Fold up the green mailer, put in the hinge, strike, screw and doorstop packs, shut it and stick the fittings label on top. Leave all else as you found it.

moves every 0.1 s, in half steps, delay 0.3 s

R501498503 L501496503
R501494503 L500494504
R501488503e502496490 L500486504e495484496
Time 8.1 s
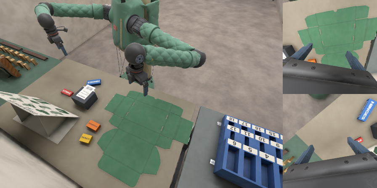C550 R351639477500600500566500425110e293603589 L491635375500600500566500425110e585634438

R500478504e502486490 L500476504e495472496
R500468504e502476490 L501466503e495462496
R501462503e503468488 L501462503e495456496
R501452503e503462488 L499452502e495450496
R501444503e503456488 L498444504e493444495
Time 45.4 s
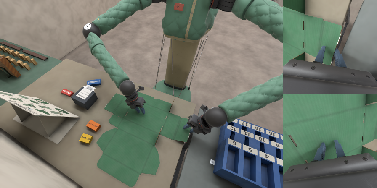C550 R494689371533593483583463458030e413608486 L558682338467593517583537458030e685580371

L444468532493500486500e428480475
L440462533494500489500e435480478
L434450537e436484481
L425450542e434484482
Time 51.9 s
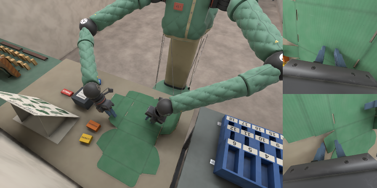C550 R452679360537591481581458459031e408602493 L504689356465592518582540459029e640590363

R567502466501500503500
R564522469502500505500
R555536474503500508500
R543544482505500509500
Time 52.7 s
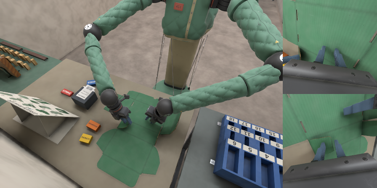C550 R474683349534593483583462458031e418605478 L504689356464592518582540459029e640590363

hold
hold
hold
hold
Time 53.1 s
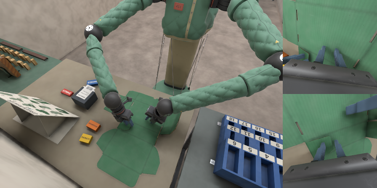C550 R475687349531594484584465458031e420605475 L504689356464592518582540459029e640590363

R500500500
hold
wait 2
R500460511
R498422525
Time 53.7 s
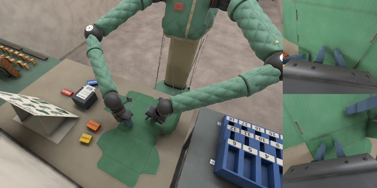C550 R475687349531594484584465458031e420605475 L504689356464592518582540459029e640590363

R489412545
R483430565
R474454580501500503500
R474476589503500503500
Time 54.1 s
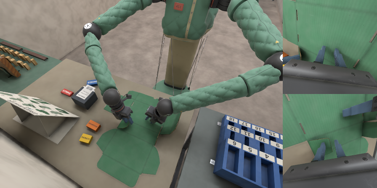C550 R475679351531594484584465458031e417601477 L504689356464592518582540459029e640590363

R483496595504500506500
R492508594507500509500e474488550
R499518598508500512500e479488543
R505522594509500515500
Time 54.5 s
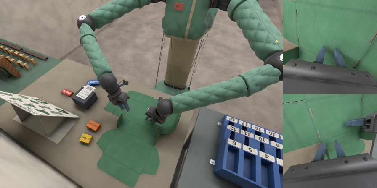C550 R470669367529594484584467457031e407595492 L504689356464592518582540459029e640590363

R506526596509500515500
R506526596509500515500
R505526594509500515500
R506532587507500514500
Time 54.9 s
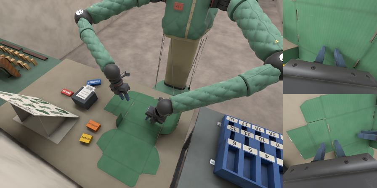C550 R469673390519598489587478456031e400592507 L504689356464592518582540459029e640590363

R504552565506500511500
R504568541
R503560519504500502500e507522488
R502538505e507514483
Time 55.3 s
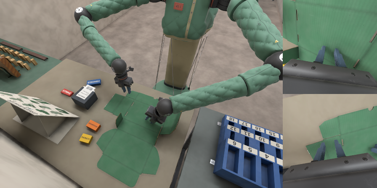C550 R470680410509599494589489455031e398593515 L504689356465592518582540459029e640590363

R503514499
hold
hold
hold
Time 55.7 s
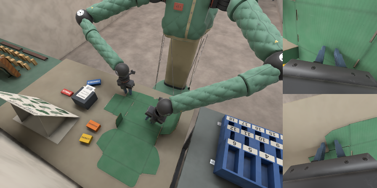C550 R470691414507600496589492455031e399596514 L504689356465592518582540459029e640590363

hold
R511502496500498500500
R517502492
R516500494
hold
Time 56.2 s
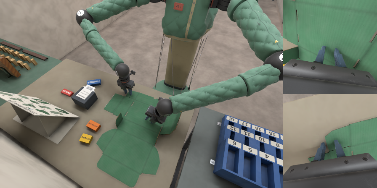C550 R470691414507600496589492455031e399596514 L504689356465592518582540459029e640590363

R507496499
R507490499
R507484499
R510478498
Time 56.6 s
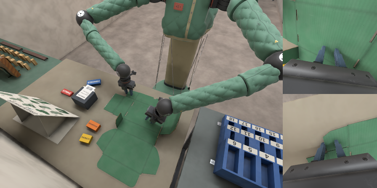C550 R472691413506600497589493455031e399597513 L504689356465592518582540459029e640590363

R511472496
R513468495
R514468493
R516472494
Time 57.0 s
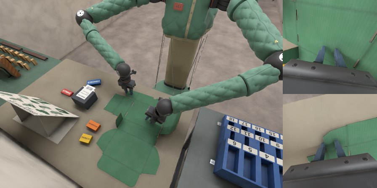C550 R472688413506600497589493455032e399595512 L504689356465592518582540459029e640590363

R508494497
R497518501497500497500
R488534508490500483500
R485534509484500471500
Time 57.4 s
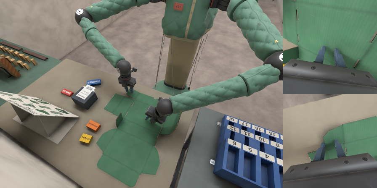C550 R473683412506600497589493455032e399594512 L504689356465592518582540459029e640590363

R497518503482500466500
R509500495482500466500
R514482493488500477500
R516470494494500489500
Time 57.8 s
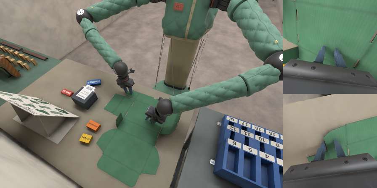C550 R471689413517598492588481456031e397597520 L504689356465592518582540459029e640590363

R521458492496500494500e500490491
R532452488496500494500e501490483
R544452480495500491500e504496476
R552456475495498491500
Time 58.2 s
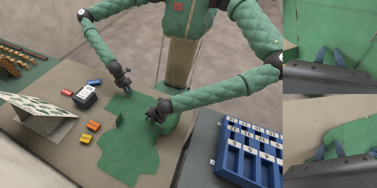C550 R473686412534593483583462458031e396598527 L504689356465592518582540459029e640590363

R558470471
R566484468
R568504469501500503500
R564522469504500506500
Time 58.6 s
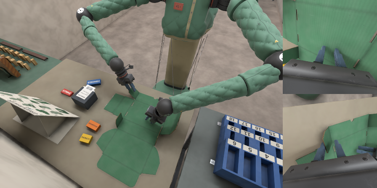C550 R481677408538590480581457460031e396597524 L504689356465592518582540459029e640590363

R555536474503500508500e530524426
R541542481503500508500e527520438
R526540490505500509500
R515534496503500508500
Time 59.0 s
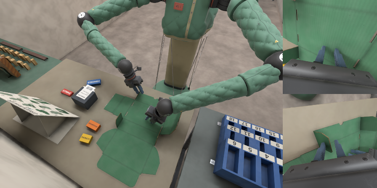C550 R494678401537591482581459459031e401600511 L504689356465592518582540459029e640590363

R507518499
hold
R502500501502500501500
hold
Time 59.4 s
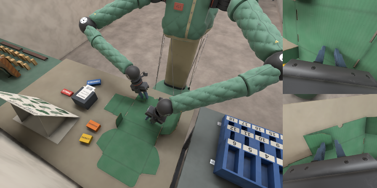C550 R500687398531594484584465458031e405604501 L504689356465592518582540459029e640590363

hold
R492456494
R477416488
R452410481
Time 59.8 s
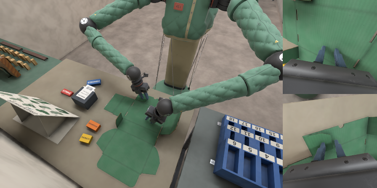C550 R501687398530594485584466458031e406604500 L504689356465592518582540459029e640590363

R430434480
R410456481499500502500
R402480485502500505500e487474520
R397502496505500509500
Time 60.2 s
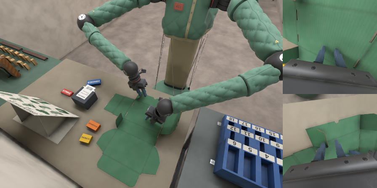C550 R493673395530594485584466458031e402596504 L504689356464592518582540459029e640590363

R395516506507500514500
R395526515510500517500
R399528517509500519500
R396530518509502519500
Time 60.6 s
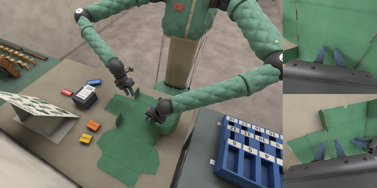C550 R474670393527595486585469458031e399591508 L504689356465592518582540459029e640590363

R406534516507500518500e499498502
R430556511507500514500e505510489
R455572509505500509500e510524482
R481564505502500505500
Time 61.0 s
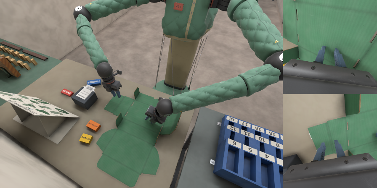C550 R451676396515599493588484455031e398590514 L504689356465592518582540459029e640590363

R495540502
R504514500
hold
R502504501
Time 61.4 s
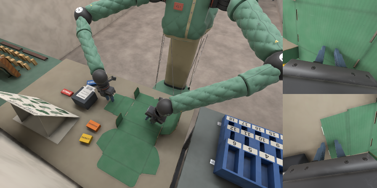C550 R440691398508600496589491455031e398593513 L504689356465592518582540459029e640590363

hold
hold
R512502497
R518502495500502500500
R518502495
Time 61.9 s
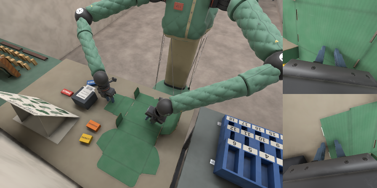C550 R440691398507600496589492455031e398593513 L504689356465592518582540459029e640590363

R512500497
R509496500
R507492499
R509482500
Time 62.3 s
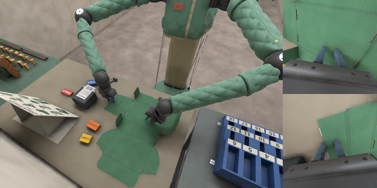C550 R441691397506600497589493454031e399593512 L504689356465592518582539459029e640590363

R512470498
R518458495
R524448491
R538442482
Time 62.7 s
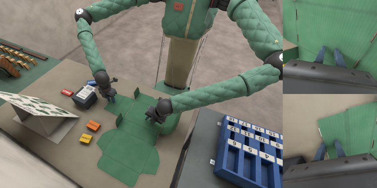C550 R441689397506600497589493454032e399592512 L504689356465592518582539459029e640590363

R544452480
R518492495
R482540512496500494500
R465566520490500483500
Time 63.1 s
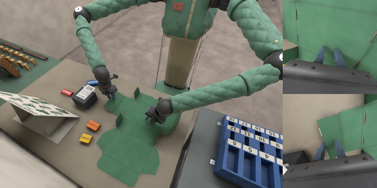C550 R444680395506600497589493454033e398590511 L504689356465592518582539459029e640590363

R473564517485500469500
R493534506482500466500e497532538
R510504498481500468500e498524530
R518478493488500477500
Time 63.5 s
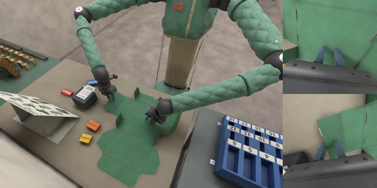C550 R442685397511599494588488455031e398592515 L504689356465592518582540459029e640590363

R514462493494500489500
R519452491
R527450488
R538452482503500503500
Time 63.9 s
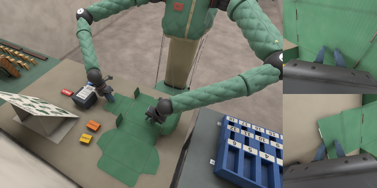C550 R442687397533593483583463457031e396596523 L504689356465592518582540459029e640590363

R547456477504500506500
R555464474506500511500
R558468473507500514500
R563458471504500511500e517482431
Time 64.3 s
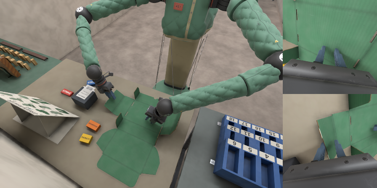C550 R447679394533593483583463458031e396594521 L504689356465592518582540459029e640590363

R566450468502500505500
R577452464
R586462459
R592480455
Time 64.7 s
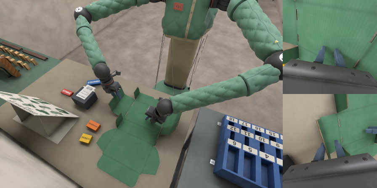C550 R458671389525596487585472456031e399590511 L504689356465592518582540459029e640590363

R592498455
R586520457e541518422
R577532464
R546524479
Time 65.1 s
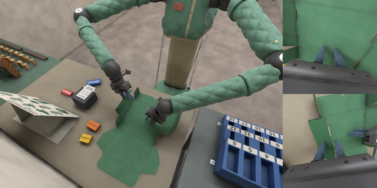C550 R475664380525596487586472456031e403589497 L504689356465592518582540459029e640590363

R515508496
hold
hold
R498500504
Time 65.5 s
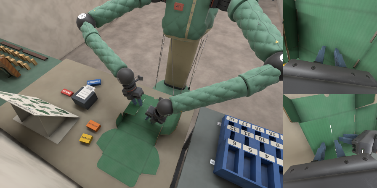C550 R490669372524596487586473456031e410592485 L504689356465592518582540459029e640590363

R498494504
R496462505
R493428506
R494410504
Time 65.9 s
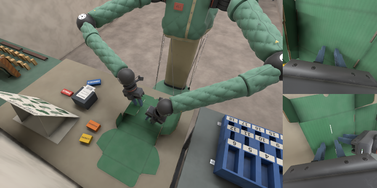C550 R490669372525596487586472457031e410592484 L504689356464592518582540459029e640590363

R498414510499500502500
R504452541489502510500
R514488574480504520500
R519506591476506525500e477494547
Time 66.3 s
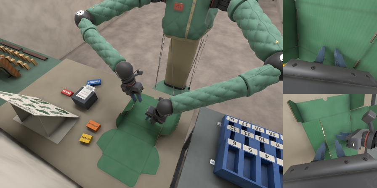C550 R489656373525596487586472456031e408587486 L504689356464592518582540459029e640590363

R520508589476506525500e479496543
R513516584476506525500e482506540
R508530582476506525500
R496544575476506525500
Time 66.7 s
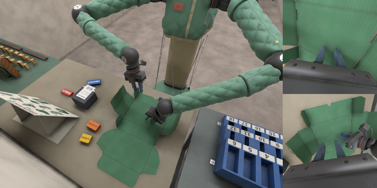C550 R491651386512596475588478457031e403582495 L504689356464592518582540459029e640590363

R484560572476506525500
R478570560477506523500
R475576542480504520500
R476582505487502514500
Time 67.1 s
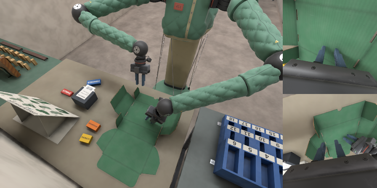C550 R492659405491589455589487456031e399588507 L504689356464592518582540459029e640590363

R478580475492502508500
R488546473
R498514490
hold
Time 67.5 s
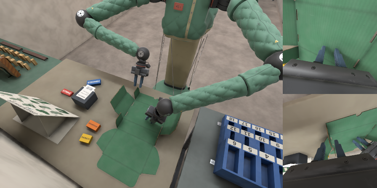C550 R487674412480581446589492455031e400597512 L504689356465592518582540459029e640590363

hold
hold
hold
R502498501500500500470
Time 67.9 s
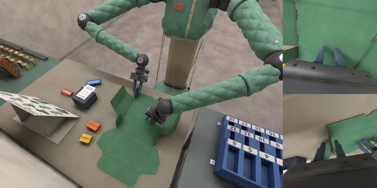C550 R485680408478580445589493455031e401600511 L504689356465592518582540459029e640590363

R504498500
hold
hold
hold
hold
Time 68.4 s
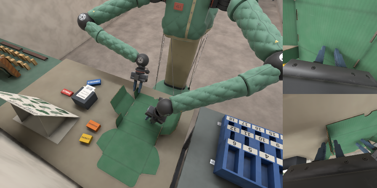C550 R486680408479581445589492455016e401600510 L504689356465592518582540459029e640590363

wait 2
R498492495516500494500e500476480
R494488489530500487500e499460471
R493488486534502482500e502462470
R493488486532502481500
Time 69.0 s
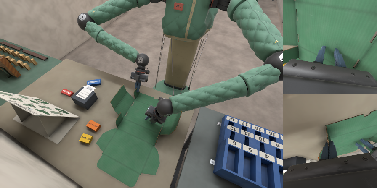C550 R486680408479581445589492455002e401600510 L504689356465592518582540459029e640590363

R492490483533502484500
R493490482533502484500
R493492482534502482500
R493494482532502481500
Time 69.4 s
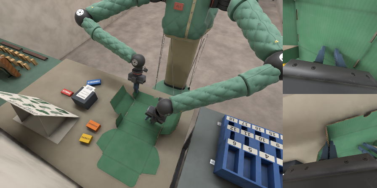C550 R484678405490594466588493454002e401592505 L504689356464592518582540459029e640590363

R493494482531502483500
R493496482529502484500
R497498488517502490500
hold
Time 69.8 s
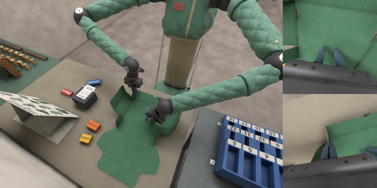C550 R482677402503600492588494452002e402588499 L504689356464592517582540459029e640590363

hold
R501498498497502501528
hold
R503498499500502500500
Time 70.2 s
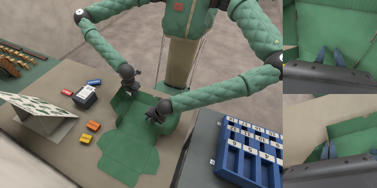C550 R481676400510599507587495451002e404588494 L504689356464592518582540459029e640590363

hold
R503494503500504500500
R511468516496514500500
R519444526493526501500
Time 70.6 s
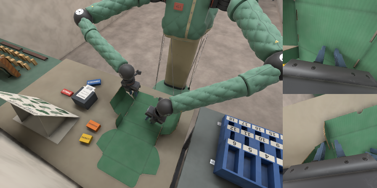C550 R481676399510599507587495451030e404588494 L504689356464592518582540459029e640590363

R526450526493532501500
R529472519494532499500
R530486511492534499500e499500502
R532492507491534500500e502504496
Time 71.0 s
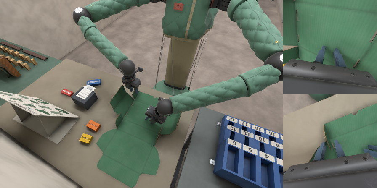C550 R483670402510599503581493442030e403586498 L504689356464592518582540459029e640590363

R530496506491534500500e505512493
R530500506491534500500
R530498506491534500500
R530500506492534499500
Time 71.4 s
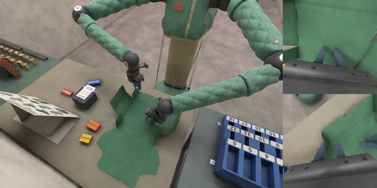C550 R489666405510599494564489424030e402586500 L504689356464592518582540459029e640590363

R528500506494532499500
R527500508493532501500
R527500508491534500500
R528504506491534500500
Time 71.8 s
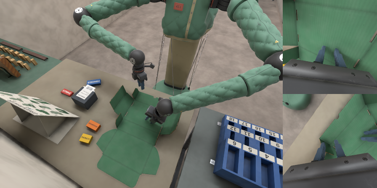C550 R495667406507599486543484411030e402589499 L504689356464592518582540459029e640590363

R526506505491534500500
R525508502491534500500e513520480
R525512502493534501500e513526480
R522516499493532501500e519532478
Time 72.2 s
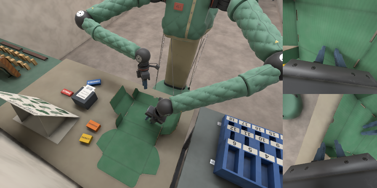C550 R501667407503598479519479404030e404593497 L504689356464592518582540459029e640590363

R519526495491534500500e520540480
R518532495491534500500e521542481
R517536492491534500500
R516538489491532500500
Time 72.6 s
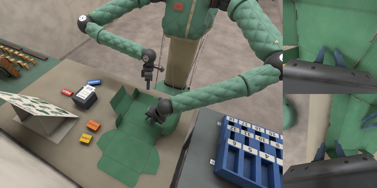C550 R506670407496596473495473404030e407598494 L504689356464592518582540459029e640590363

R515542491491534500500
R513540490494532499500
R506542492496520500500
R498538490
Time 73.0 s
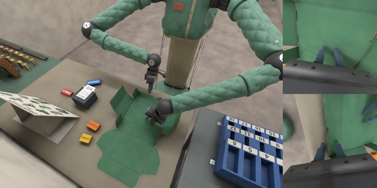C550 R510680405488594469468466411030e413610489 L504689356464592518582540459029e640590363

R493522486
R491500481
R490478483
R489462484503500499500
